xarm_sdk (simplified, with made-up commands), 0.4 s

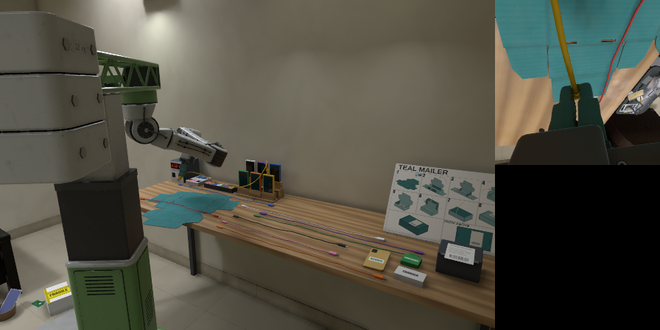R 802 -43 135, -18 32 -93, -98 7 21, 8. Base. Camera -970 -421 626, 97 0 -25, 0 -100 -3
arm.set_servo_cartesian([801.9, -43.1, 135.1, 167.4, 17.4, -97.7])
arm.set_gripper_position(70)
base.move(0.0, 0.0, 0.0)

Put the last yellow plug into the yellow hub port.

arm.set_servo_cartesian([809.2, -133.5, 142.6, 168.5, 1.9, -104.9])
arm.set_gripper_position(4)
